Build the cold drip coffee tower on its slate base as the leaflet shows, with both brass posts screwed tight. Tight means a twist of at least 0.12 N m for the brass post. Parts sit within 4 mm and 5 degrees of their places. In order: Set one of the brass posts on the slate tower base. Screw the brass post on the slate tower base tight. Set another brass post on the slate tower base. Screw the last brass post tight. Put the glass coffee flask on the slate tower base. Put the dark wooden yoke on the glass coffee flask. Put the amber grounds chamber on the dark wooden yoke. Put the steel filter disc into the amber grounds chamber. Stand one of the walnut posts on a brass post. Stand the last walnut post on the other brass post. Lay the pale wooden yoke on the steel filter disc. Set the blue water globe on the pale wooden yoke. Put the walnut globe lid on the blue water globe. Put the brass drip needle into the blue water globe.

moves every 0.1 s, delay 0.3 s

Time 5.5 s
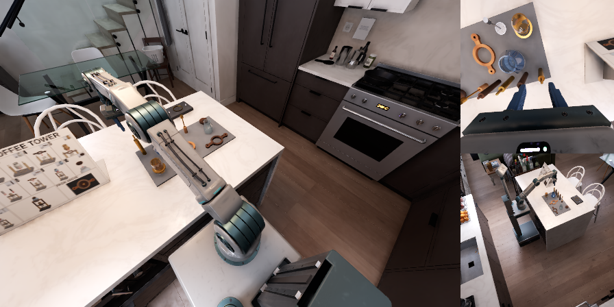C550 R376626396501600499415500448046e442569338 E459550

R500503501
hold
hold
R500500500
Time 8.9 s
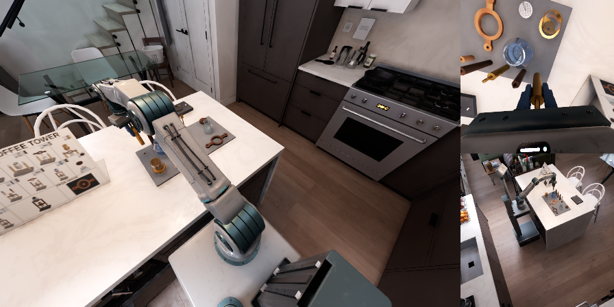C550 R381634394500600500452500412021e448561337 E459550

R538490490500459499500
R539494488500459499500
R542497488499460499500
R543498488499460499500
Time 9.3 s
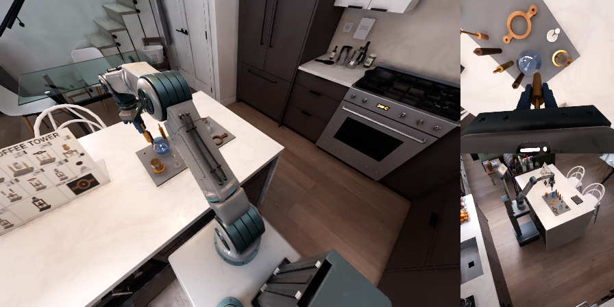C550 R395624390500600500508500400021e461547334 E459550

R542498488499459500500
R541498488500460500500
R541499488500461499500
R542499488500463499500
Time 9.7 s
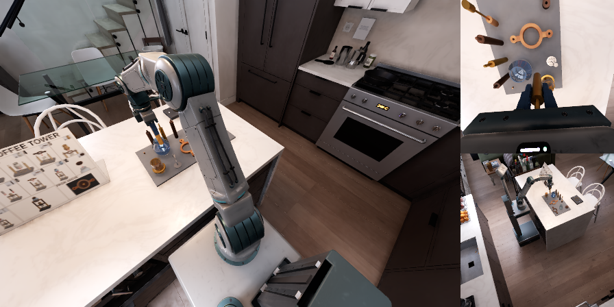C550 R414623384500600500568500426021e476537330 E459550

R541499488499466499500
R532499491499474500500
R520499494500483500500
R510499497500490500500
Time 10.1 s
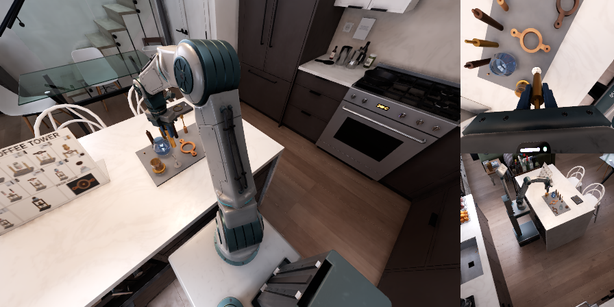C550 R431623379500600500596500473021e488530323 E459550

R505498498500495499500
R503498499500498499500
R501499500500499500500
hold
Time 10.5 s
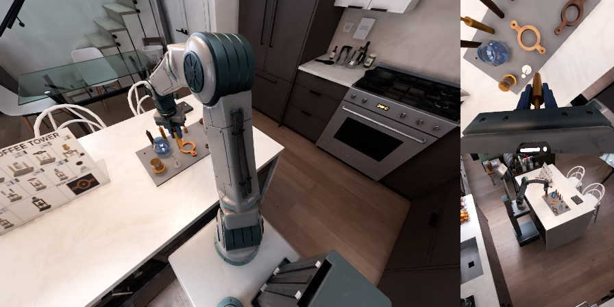C550 R439623377500600500600500495021e494527318 E459550

hold
hold
B498500497
B490500487
R501498500 B479501471
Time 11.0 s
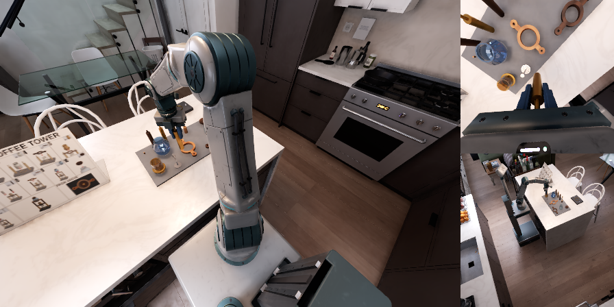C550 R439623376500600500600500497021e494527318 E459550

B468501455
R504498500 B460502443
B453503434
B448504426
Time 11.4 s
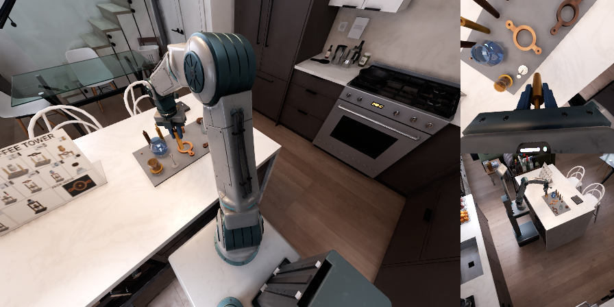C550 R439623376500600500600500497021e495527318 E459550

B445504425
R501498499 B445504426
B447504429
B452503434
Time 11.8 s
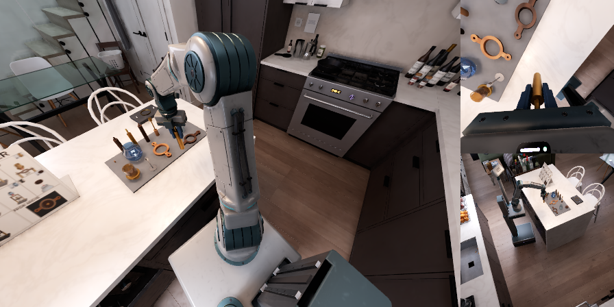C550 R439623377500600500600500497021e494527318 E459550

B459502445
B468502457
R498499500 B478501470
R498499500 B489501486
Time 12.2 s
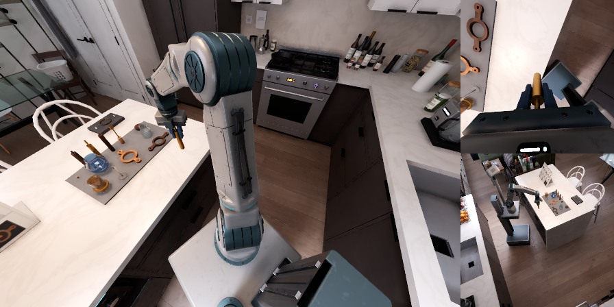C550 R439623377500600500600500497021e494527318 E459550

R497499500 B497500495
B501500493
B502500483
R502499500 B503500472
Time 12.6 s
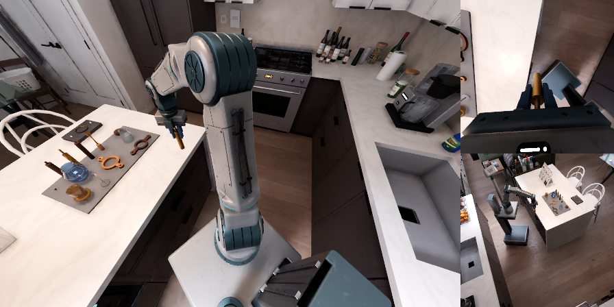C550 R439623377500600500600500497021e494527318 E459550

B503500463
R501499501 B504500457
B504500451
B505500445
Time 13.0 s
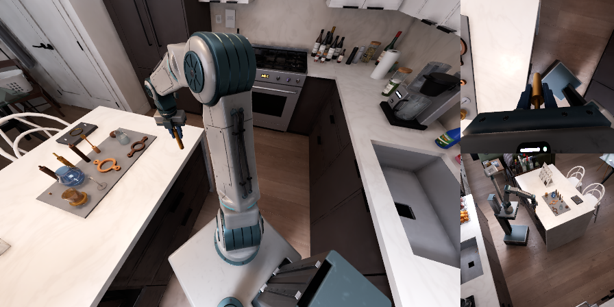C550 R439623377500600500600500497021e494527318 E459550

B505500439
B506500433
R501499500 B506500427
B507500422
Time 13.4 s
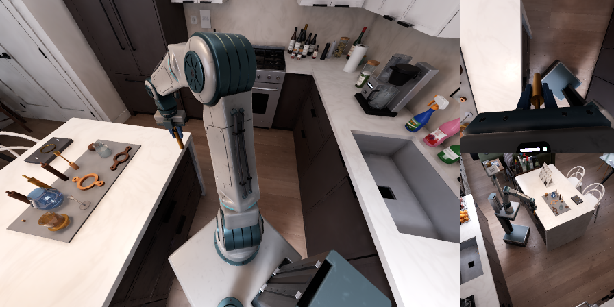C550 R439623377500600500600500497021e495527319 E459550

B507500419
B507500416
B508500413
R501498500500501500500 B508500411
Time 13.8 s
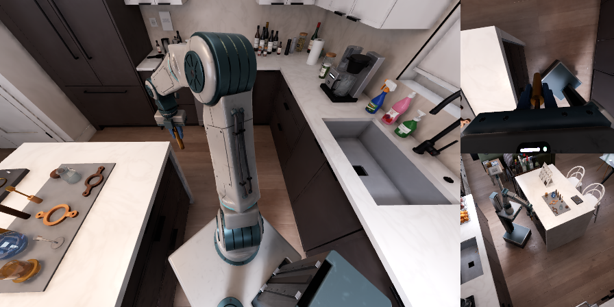C550 R440623377500600500600500497021e494527318 E459550

B508500410
B508500409
B508500410
B508500412
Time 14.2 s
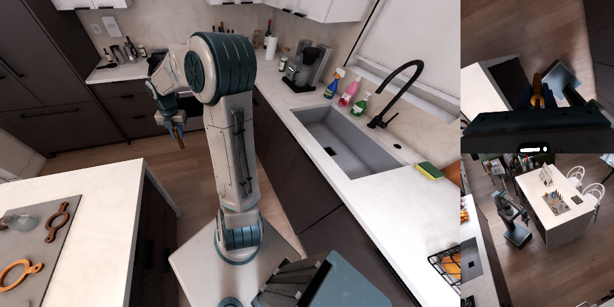C550 R440623377500600500600500496021e494527318 E459550

B508500415
B507500418
B507500421
R500499499 B507500426
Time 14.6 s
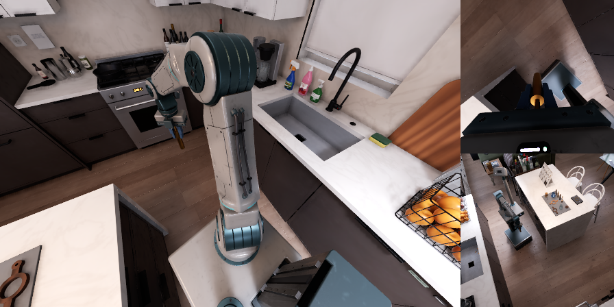C550 R440623377500600500600500496021e496527319 E459550

B507500432
B506500437
B505500444
B504500451
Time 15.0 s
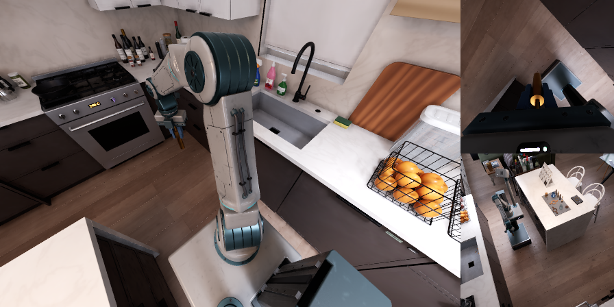C550 R440623377500600500600500496021e494527318 E459550

B504500459
R499498499 B503500467
R499498499500499500500 B503500475
B502500483
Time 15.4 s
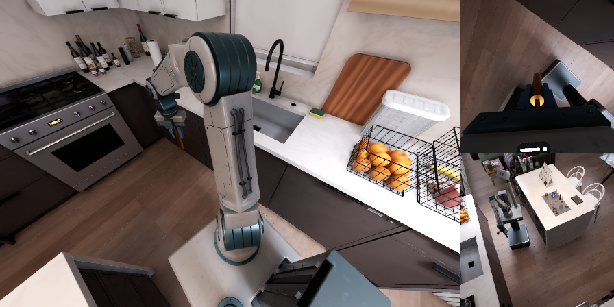C550 R440623377500600500600500496021e495527318 E459550

R499499499 B501500492
B501500498
B504500503
B509500506
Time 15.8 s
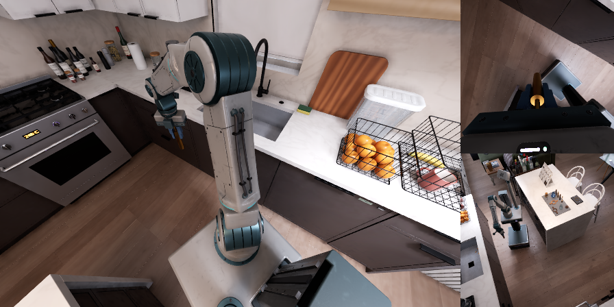C550 R439623377500600500600500497021e494527318 E459550

R500499501 B514500509
B518500510
B522500511
B526501513
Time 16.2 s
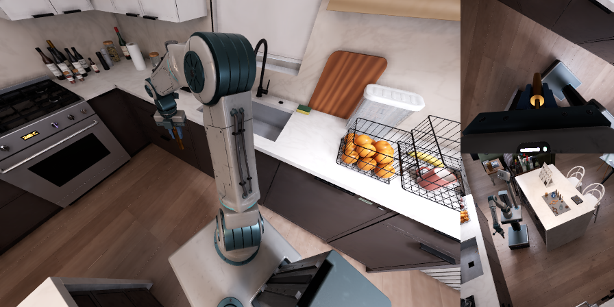C550 R439623377500600500600500497021e494527318 E459550

B530501516
B534501517
B538501518
B542501522
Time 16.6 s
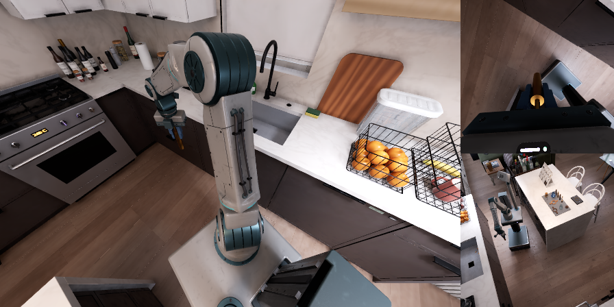C550 R439623377500600500600500497021e494527318 E459550

B546501525
B549501528
R499499500 B553501530
B556502532
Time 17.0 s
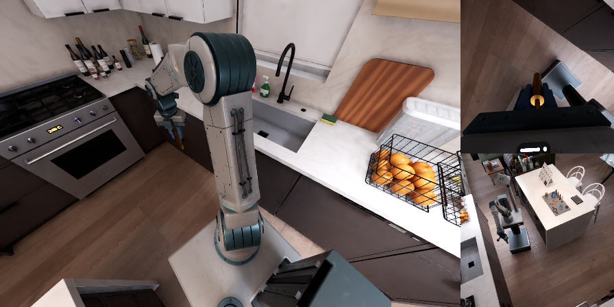C550 R439623377500600500600500497021e494527318 E459550

B559502534
B562502536
B564502536
R500499500 B567502538
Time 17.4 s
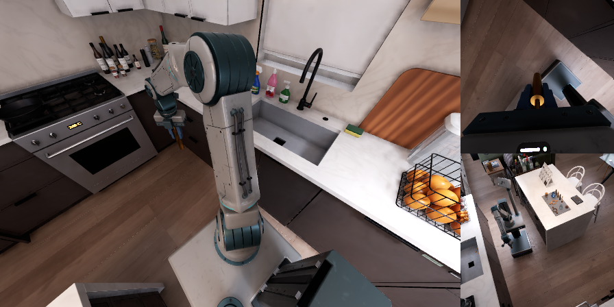C550 R439623377500600500600500497021e494527318 E459550

B569503540
B572503541
B573503542
B575503541
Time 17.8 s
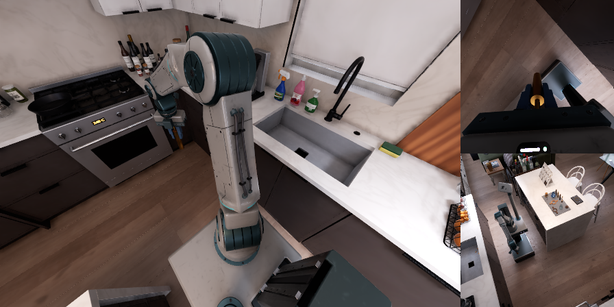C550 R439623377500600500600500497021e494527318 E459550

B576503543
B577503544
B578504545
B579504546
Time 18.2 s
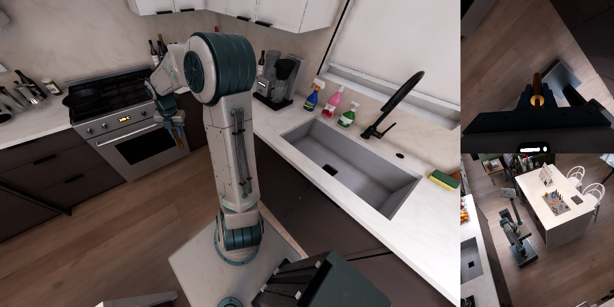C550 R439623376500600500600500497021e494527318 E459550

B579504544
B579503542
B579503544
B579504544
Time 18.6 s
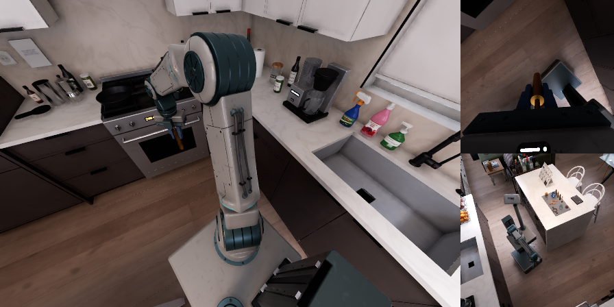C550 R439623377500600500600500497021e494527318 E459550

B578504545
B577503543
B576503541
B575503541
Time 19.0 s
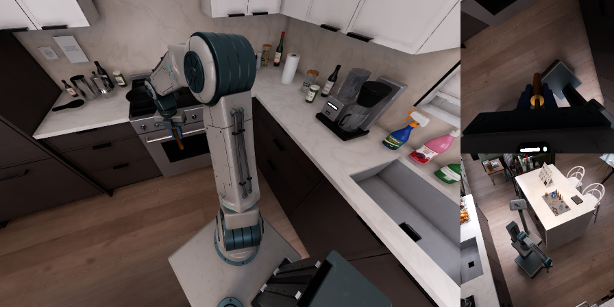C550 R439623376500600500600500497021e494527318 E459550

B573503541
B571503539
B569503538
B567503537
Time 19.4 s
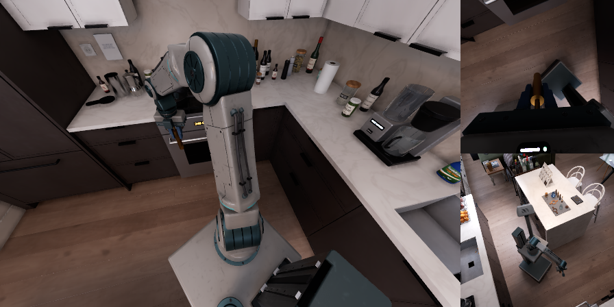C550 R439623376500600500600500497021e494527318 E459550

B565502535
B562502533
B559502531
B556502531
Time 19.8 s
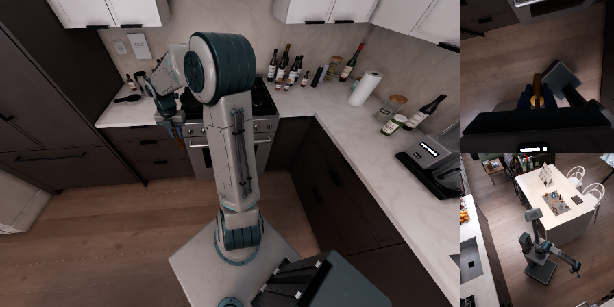C550 R439623376500600500600500497021e494527318 E459550

B553501528
B550501526
B546501524
B542501523
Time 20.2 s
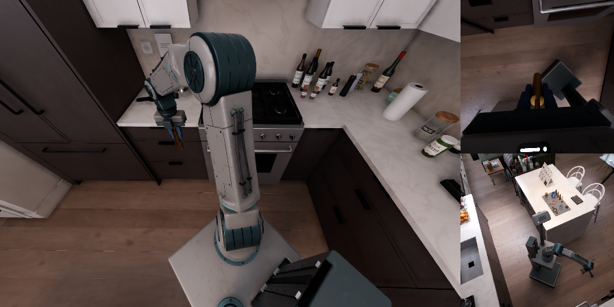C550 R439623376500600500600500497021e494527318 E459550

B538501520
B535500518
R501499500 B531500516
B526500514
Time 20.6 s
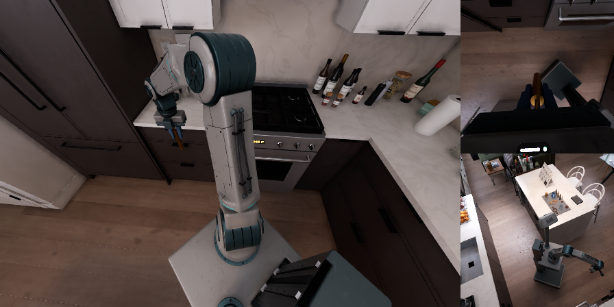C550 R439623376500600500600500497021e492527319 E459550

B522500513
B518500510
B514500509
B509500507
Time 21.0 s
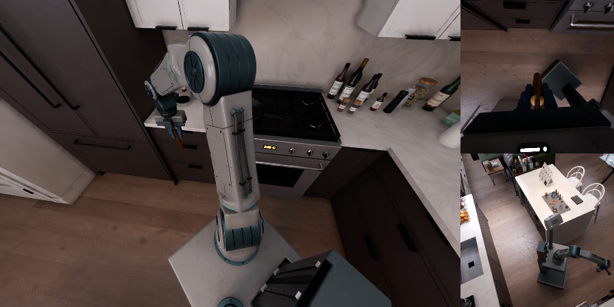C550 R439623377500600500600500497021e494527318 E459550

R501498499
hold
hold
hold
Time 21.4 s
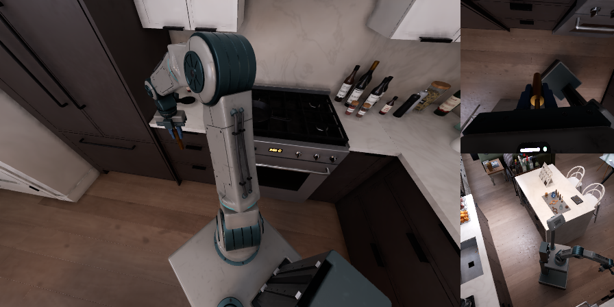C550 R439623377500600500600500497021e494527318 E459550

hold
hold
hold
E510496
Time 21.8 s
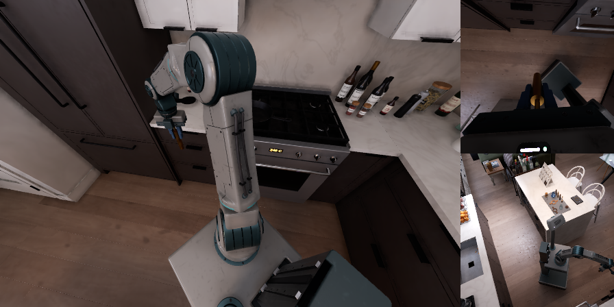C550 R439623377500600500600500497021e494527318 E459550

E535488
E564478
E582472
E577474
